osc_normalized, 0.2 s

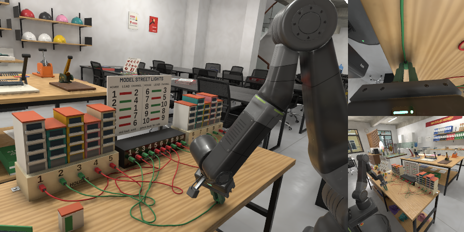R 395 48 17, 2 -50 -86, 100 6 -1, 12. Base. Camera 49 663 466, 66 -71 -26, -71 -70 8

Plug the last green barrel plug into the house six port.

[0.010, -0.008, 0.178, -0.002, -0.012, 0.041, 1.00, 0.000, 0.000, 0.000]
